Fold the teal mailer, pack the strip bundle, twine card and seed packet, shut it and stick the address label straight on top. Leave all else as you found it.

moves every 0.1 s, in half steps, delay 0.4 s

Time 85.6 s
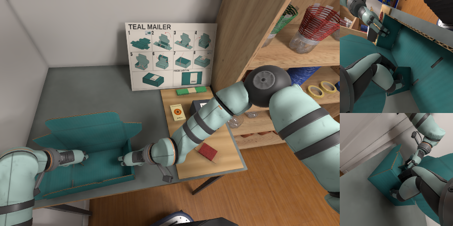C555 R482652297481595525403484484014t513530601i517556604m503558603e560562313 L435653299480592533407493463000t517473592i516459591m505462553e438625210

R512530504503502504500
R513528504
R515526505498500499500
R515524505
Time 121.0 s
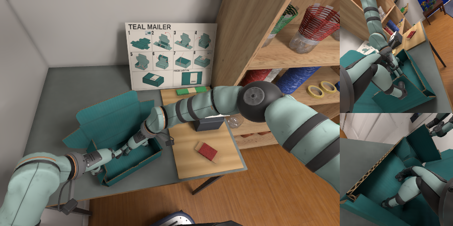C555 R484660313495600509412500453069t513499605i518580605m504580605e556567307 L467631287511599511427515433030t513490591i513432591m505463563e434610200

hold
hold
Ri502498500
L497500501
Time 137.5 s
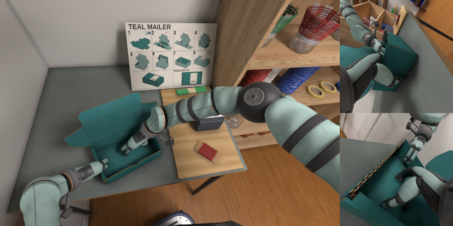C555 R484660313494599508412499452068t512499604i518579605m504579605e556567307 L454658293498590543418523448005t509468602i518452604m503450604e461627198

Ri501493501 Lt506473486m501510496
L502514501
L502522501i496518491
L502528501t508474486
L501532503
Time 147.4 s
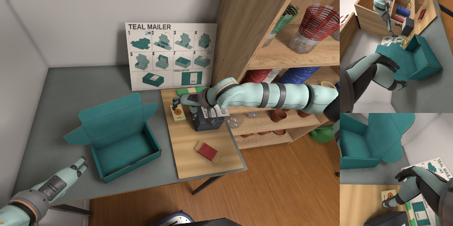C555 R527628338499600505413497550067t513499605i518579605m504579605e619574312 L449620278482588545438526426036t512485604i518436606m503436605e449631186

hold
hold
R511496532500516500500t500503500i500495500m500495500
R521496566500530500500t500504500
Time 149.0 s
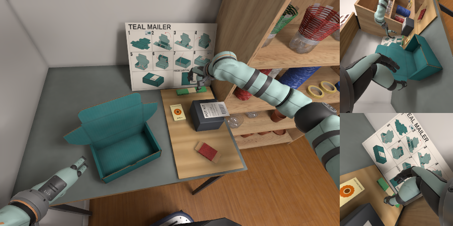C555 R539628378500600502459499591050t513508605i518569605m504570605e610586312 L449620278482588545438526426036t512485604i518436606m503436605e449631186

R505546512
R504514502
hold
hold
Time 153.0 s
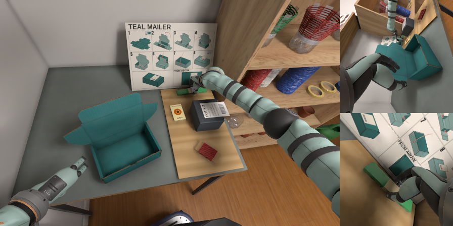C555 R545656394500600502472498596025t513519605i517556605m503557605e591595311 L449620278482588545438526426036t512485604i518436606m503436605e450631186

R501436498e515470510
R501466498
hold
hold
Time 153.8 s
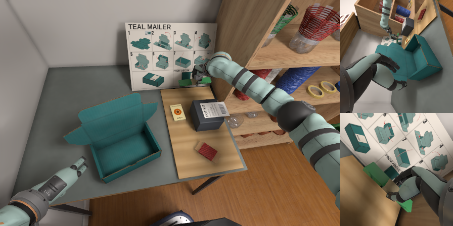C555 R545639394500600502472498596025t513519605i517556605m503557605e598588313 L449620278482588545438526426036t512485604i518436606m503436605e450631186

R474472413500492500500
R469490400497492501500
R467496399497492501500
R467498399498490499500
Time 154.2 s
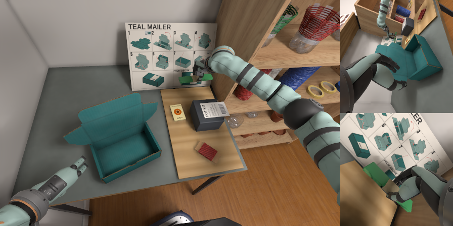C555 R543630390500600502471498596025t513519605i517556605m503557605e602586314 L449620278482588545438526426036t512485604i518436606m503436605e450631186

R467498399498490499500
R470498398497492501500
R470496398497492501500
R467496399498490499500
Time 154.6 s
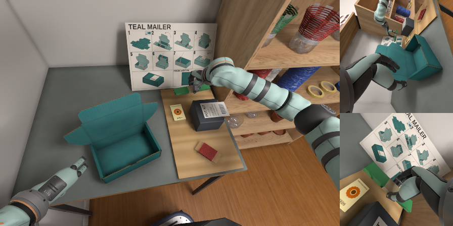C555 R537628369500600502465498594025t513519605i517556605m503556605e611588311 L449620278482588545438526426036t512485604i518436606m503436605e450631186

R464498402498490499500
R451500409497490501500
R435502419498490499500
R422502432498490499500
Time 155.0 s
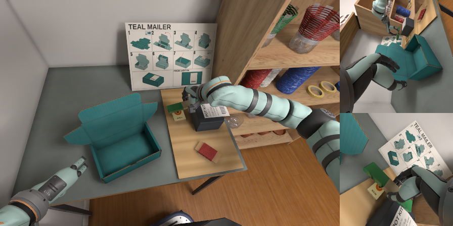C555 R530628347500600502459498591025t513519605i517556605m503556605e613590310 L449620278482588545438526426036t512485604i518436606m503436605e449631186

R414502444498490499500
R409504449500490500500
R410504451499488502500e413506495
R412502452499488502500e415502492
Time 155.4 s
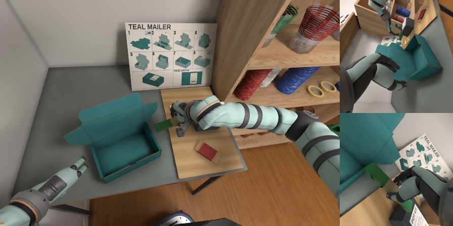C555 R517629328500600502452498588025t513519605i517556605m503556605e605594310 L450620278482588545438526426036t512485604i518436606m503436605e449631186

R412502452499490502500e414502484
R414510453501490503500e418504477
R420524458501490503500e426506473
R444554473e453518473
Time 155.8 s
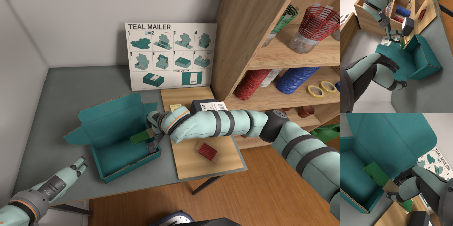C555 R497630318500600501445499584025t513519605i517556605m503556605e586597310 L449620278482588545438526426036t512485604i518436606m503436605e449631186

R472582489499496502500e479530474
R489594499e494534477
R500592504e499532479
R504566504e501522485
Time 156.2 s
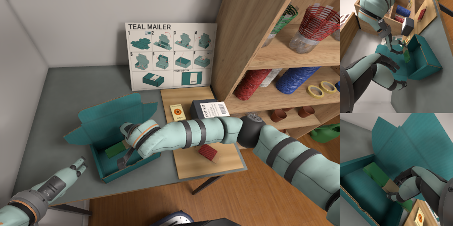C555 R478635308500600501439499580025t513519605i517556605m503556605e568598305 L449620277482588545438526426036t512485604i518436606m503436605e450631186

R504534502
R503516499502500501500
R504510500
hold
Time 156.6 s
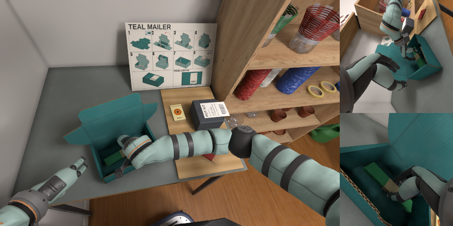C555 R476655308500600500438500579025t513519605i517556605m503556605e564604300 L449620278482588545438526426036t512485604i518436606m503436605e450631186

hold
Rt500513497i500492498m500495498
R503496499t500504499i500497499m500498499
R503492499t500499500i500501500m500501500
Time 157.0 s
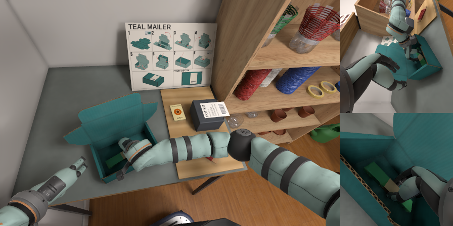C555 R476659308500600501438499579025t513519605i517556605m503556605e564606298 L449620277482588545438526426036t512485604i518436606m503436605e450631186

R503482499t500499500
R504446497t500499500i500502500m500502500
R505410494t500498500i500503500m500503500
R506396492t500495500i500506500m500507500e499466524
R511398492500496500500t500490500i500511500m500512500e500460527
R527416495503484499500t500487500i500515500m500515500
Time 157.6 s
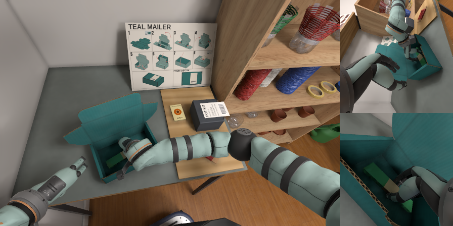C555 R476658308500600501438499579028t513517605i517558605m503558605e565606299 L449620278482588545438526426036t512485604i518436606m503436605e450631186

R545438500504472500500t500484500i500517500m500517500
R555462501504466500500t500487500i500514500m500514500
R557484501503464499500i500509500
R556494503504464497500
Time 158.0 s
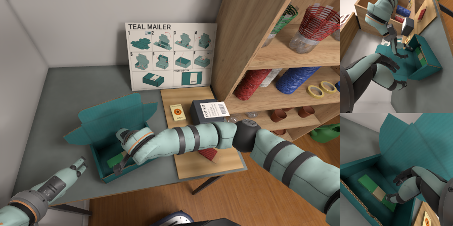C555 R477637307499600502438498578040t513512605i517564605m503565605e565599303 L449620277482588545438526426036t512485604i518436606m503436605e450631186

R556496503505464498500
R555496501504464500500
R557498501504464500500
R556498503504464500500
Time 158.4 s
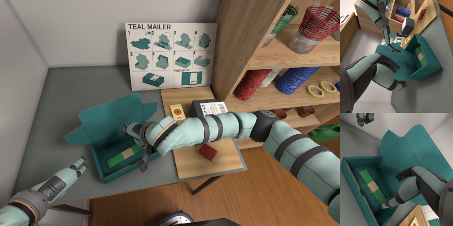C555 R487629307498600505421496561074t513496605i517582605m503582606e578596309 L449620278482587545438526426036t512485604i518436606m503436605e450631186

R556496503504464500500
R555496502503464499500
R555498502503464499500
R555498502504464500500
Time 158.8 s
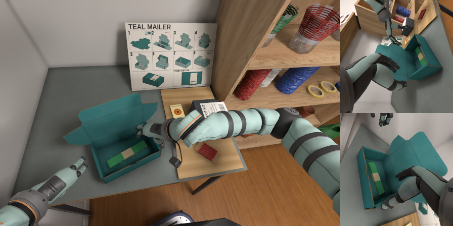C555 R499629308497600509407494537076t513495605i517584605m503583606e595594311 L449620278482588545438526426036t512485604i518436606m503436605e450631186

R555498502504462500500
R556496503505462498500
R556496503505464498500
R555498502504464500500
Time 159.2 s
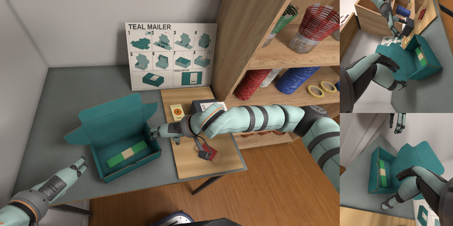C555 R511628309494599511401493510076t513495605i517584606m503583606e610589311 L449620278482588545438526426036t512485604i518436606m503436605e450631186

R555498502503464499500
R555496502503464499500
R554498504504464500500
R554498504504464500500
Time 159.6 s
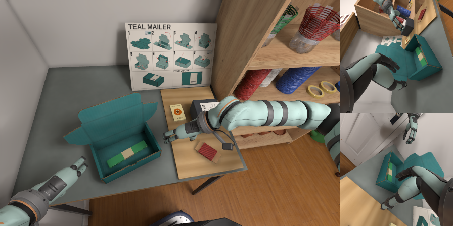C555 R523628310491599513402494481076t513495605i517584606m503583606e622582309 L449620278482588545438526426036t512485604i518436606m503436605e450631186

R555496502505464498500
R555498502505464498500
R555500502503464499500
R555502502503462499500
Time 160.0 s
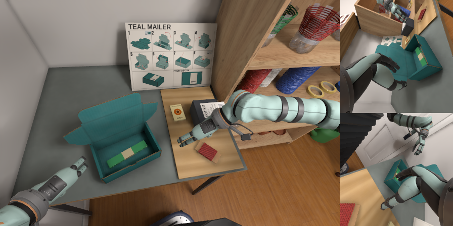C555 R535628311487598514411494455076t513495605i517584606m503583606e631577305 L449620278482588545438526426036t512485604i518436606m503436605e450631186

R552512503505464498500
R541542502505474498500
R527566500503484499500
R513546497501490498500
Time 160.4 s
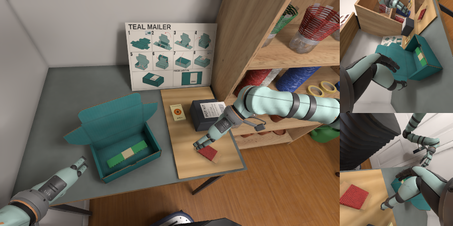C555 R547628312483598513426497432076t513495605i517584606m503583606e637574301 L450620278482588545438526426036t512485604i518436606m503436605e450631186

R504514497
hold
hold
hold
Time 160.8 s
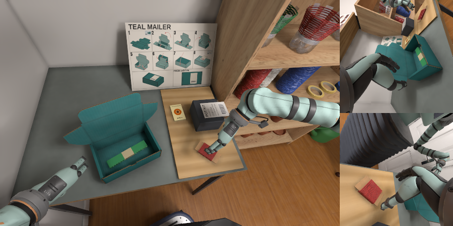C555 R555637312481597512442499419076t513495605i517584606m503583606e639578299 L450620278482588545438526426036t512485604i518436606m503436605e450631186

hold
R501526503
R502556505
R501564503
R500560500
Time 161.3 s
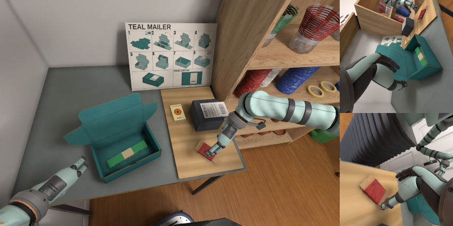C555 R556639312481597512443499418076t513495605i517584606m503583606e639579299 L449620278482588545438526426036t512485604i518436606m503436605e450631186

R501546498
R500530496
R500514496
hold
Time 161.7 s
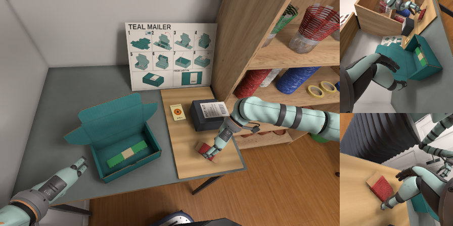C555 R556649313481598512443499418076t513495605i517584606m503583606e637585299 L450620278482588545438526426036t512485604i518436606m503436605e450631186

hold
hold
hold
Rt500504500i500496500m500496500
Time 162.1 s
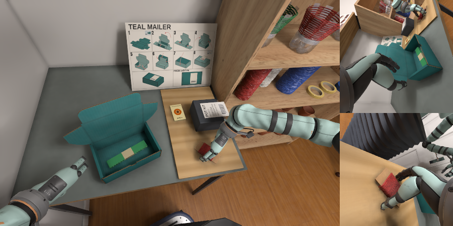C555 R556657313481597512443499418076t513495605i517584606m503583606e636590298 L450620278482588545438526426036t512485604i518436606m503436605e450631186

hold
Ri500496500m500496500
Rt500503500i501496500m500495500
Rt500503500i501496500
Rt500503500i500496500m500495500
Rt500503500i500495500m500495500
Rt500503500i500495500m500495500
Ri500495500m500495500
Rt500503500i500495500m500495500
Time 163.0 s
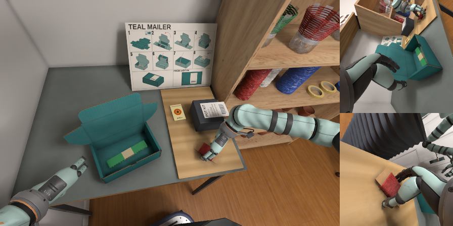C555 R556657313481597512443499418066t513500605i518579605m503578605e636590298 L449620278482588545438526426036t512485604i518436606m503436605e450631186

Ri500495500m500495500
Rt500503500i500495500m500495500
Rt500498499i500495500m500500499
Ri500494500
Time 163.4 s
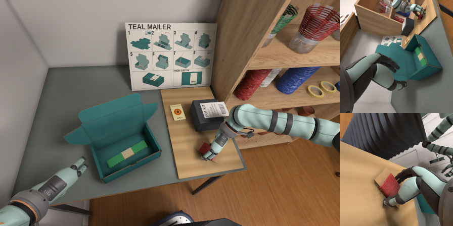C555 R556657313481597512443499418056t513504605i518574605m503571606e636590298 L449620278482588545438526426036t512485604i518436606m503436605e450631186

hold
Ri500495500
Ri500495500
hold
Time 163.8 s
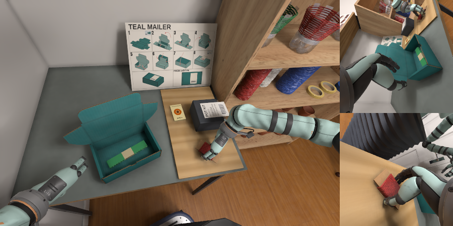C555 R556657313481597512443499418054t513503604i517571605m503569605e636590298 L449620278482588545438526426036t512485604i518436606m503436605e450631186

Ri500495500
hold
Ri500495500
hold
Rt500506501i500498500
Rt500513500i500494499m500497500
Rt500519500i500490499m500495500
Rt501518499i500488499
Ri500486498m500494499
hold
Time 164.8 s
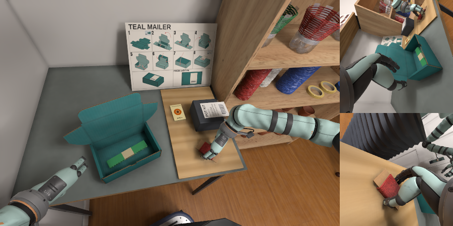C555 R556657313481597512443499418052t513504604i517568605m503569605e636590298 L449620278482588545438526426036t512485604i518436606m503436605e450631186

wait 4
R500494500
R500486500
R501472498
R500454496
R500436496
R499424497
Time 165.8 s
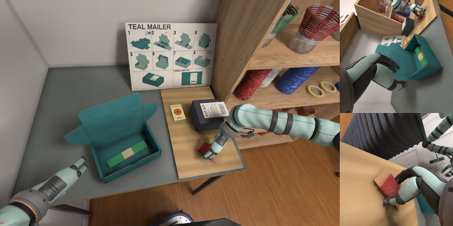C555 R556657313481597512443499418049t513506605i518567605m503568605e636590298 L449620278482588545438526426036t512485604i518436606m503436605e450631186

R499436497
R501470498
hold
hold
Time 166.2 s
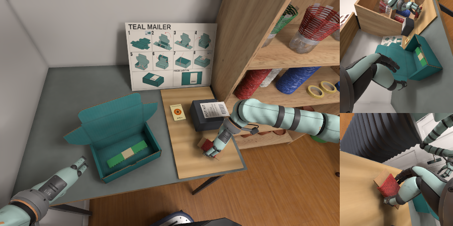C555 R556647313481597513443500418049t513506605i518567605m503568605e638584298 L450620278482588545438526426036t512485604i518436606m503436605e450631186

R487460498499502502500
R472428497499504502500
R444446497500510500500
R415478496500516500500
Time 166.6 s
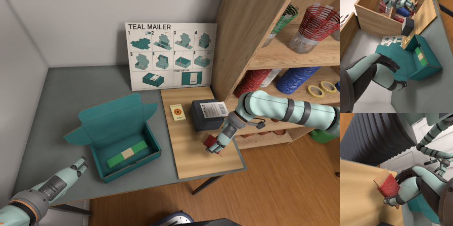C555 R556640313481597512443500418049t513506605i518567605m503568605e639580299 L449620278482588545438526426036t512485604i518436606m503436605e450631186

R403494497500516500500
R402500496500516500500
R403500497502518501500
R403500497501518503500e421514528
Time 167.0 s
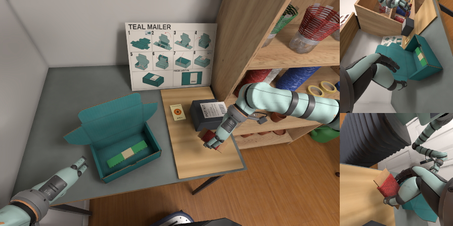C555 R549630313481597513440499420049t513506605i518567605m503568605e636577302 L450620278482587545438526426036t512485604i518436606m503436605e450631186

R403500497501518503500
R403500497502518501500
R402500496502518501500
R402502496502518501500
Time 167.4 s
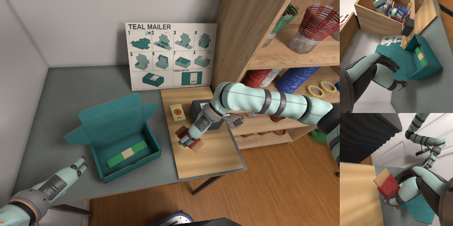C555 R528630313484598515430499428049t513506605i518567605m503568605e620582310 L449620278482588545438526426036t512485604i518436606m503436605e450631186

R403506497501518503500
R410514498501518503500
R433540500502514501500
R456570503502508501500
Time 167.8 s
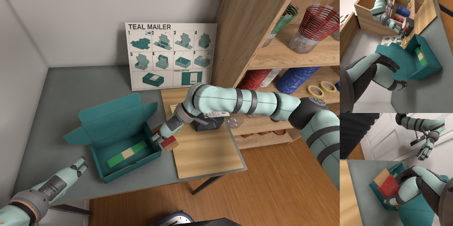C555 R506631313486598517421499438049t513506605i518567605m503568605e601584314 L449620278482588545438526426036t512485604i518436606m503436605e450631186

R478586505
R496588504
R504566502
R504536500
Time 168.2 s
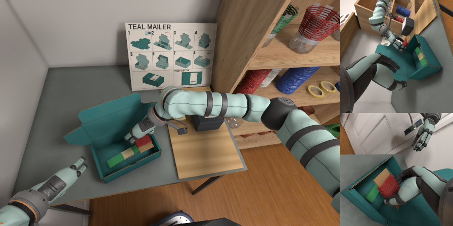C555 R487636313489598518414500448049t513506605i518567605m503568605e583588313 L449620278482588545438526426036t512485604i518436606m503436605e450631186

R503516499
R503510499
hold
hold
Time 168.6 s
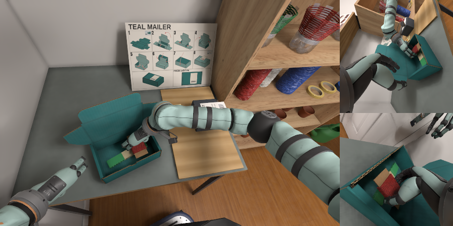C555 R484653314488598518414499449049t513506605i518567605m503568605e579598308 L449620278482588545438526426036t512485604i518436606m503436605e450631186

Rt501513499i500491499m500496499
R501496498t500504500i500497500m500499500
R501492498t500499500i500501500m500501500
R503482499t500499500m500502500
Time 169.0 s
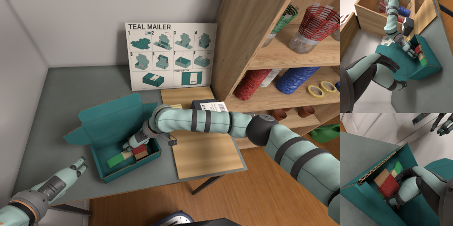C555 R484656314488597519414499450049t513506605i518567605m503568605e578599307 L449620278482588545438526426036t512485604i518436606m503436605e450631186

R504450496t500499500i500502500m500502500
R505418494t500498500i500502500m500503500
R508406493t500495500i500508500m500507500
R513408497500502500500t500490500i500513500m500512500
R533424514500504500500t500491500i500513500m500512500
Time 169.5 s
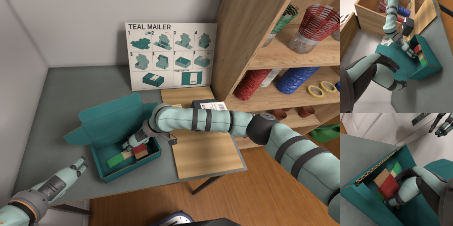C555 R484653314488597519414499450053t513504605i518569605m503569605e579598308 L449620278482588545438526426036t512485604i518436606m503436605e450631186

R556444532500504500500t500496500
R570468543500506500500
R580488551497508501500
R581496553498508499500
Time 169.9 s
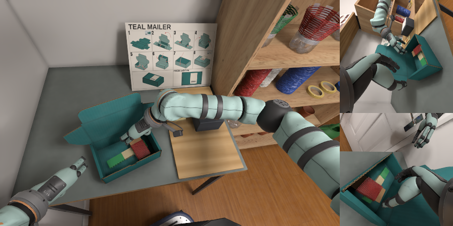C555 R486634314488597520413499451070t513496605i518579606m503579605e582589313 L449620278482587545438526426036t512485604i518436606m503436605e450631186

R578496554500508500500
R577496556500510500500
R571496560500510500500
R558496569501512498500
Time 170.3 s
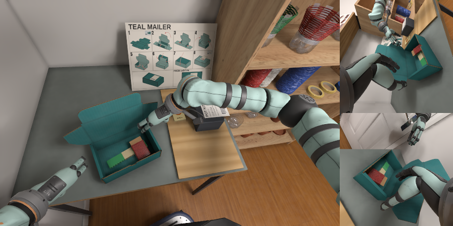C555 R502628324489597520411499455078t513494605i518585605m503584605e596584315 L449620278482588545438526426036t512485604i518436606m503436605e450631186

R544496578501514498500
R532500585500514500500
R524510583500514500500
R514540558501512498500
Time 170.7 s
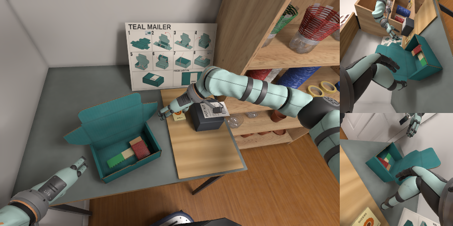C555 R518628337490597521408498462077t513495605i518585605m503584605e610582313 L449620278482587545438526426036t512485604i518436606m503436605e450631186

R506564528
R503546508
hold
hold
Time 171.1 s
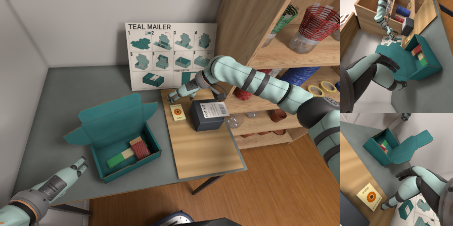C555 R525630356492598521404498472077t513495605i518585605m503584605e609582313 L449620278482588545438526426036t512485604i518436606m503436605e450631186

hold
R504526504502502501500
R508556511
R507566508
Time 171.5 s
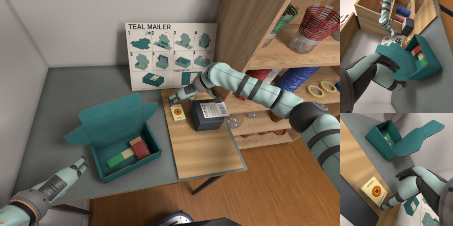C555 R525639358493597521404499473077t513495605i518585605m503584605e606587312 L449620278482588545438526426036t512485604i518436606m503436605e450631186

R504562502500500500500
R503546499e483518494
R502528496
R500512496
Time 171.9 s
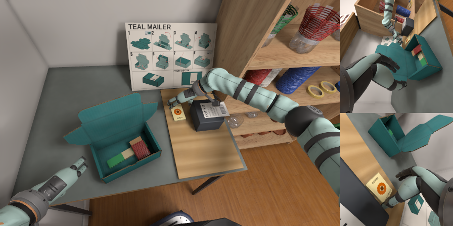C555 R526645359493597522403499474077t513495605i518585605m503584605e605591311 L449620278482588545438526426036t512485604i518436606m503436605e450631186

R501502498
hold
hold
hold
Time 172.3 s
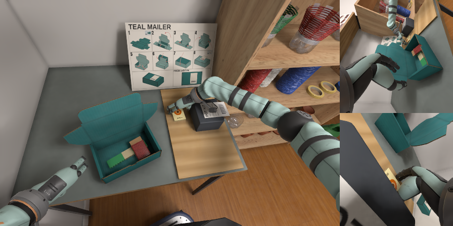C555 R527656360493597521404499474077t513495605i518585605m503584605e602595310 L449620278482588545438526426036t512485604i518436606m503436605e450631186

hold
R501494498
hold
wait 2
Rt500504500i500495500m500495500
